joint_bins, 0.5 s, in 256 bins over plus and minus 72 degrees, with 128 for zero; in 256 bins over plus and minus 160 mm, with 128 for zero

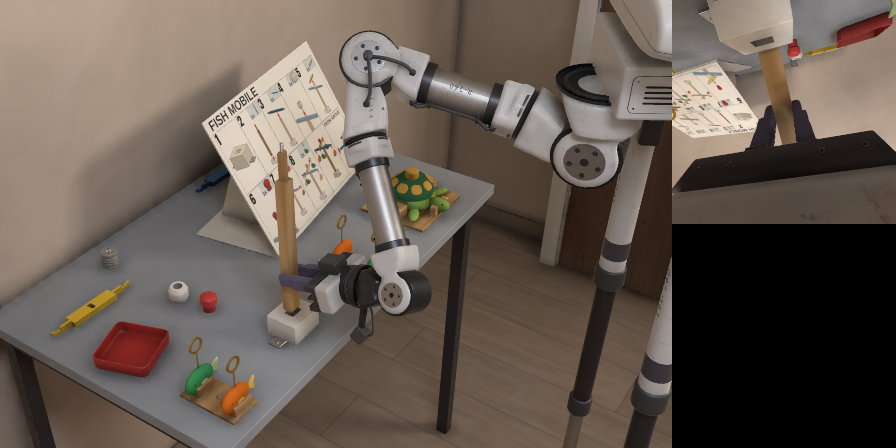R joints 20 107 -136 131 -146 111 -27, 700 27 126, 81 -52 -27, 53 85 -1, 23. Torso joints 667. Base. Camera 576 1201 1040, 4 -82 -57, -100 -4 0

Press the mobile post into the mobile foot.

128 127 127 128 127 129 129 0 128 128 128 128
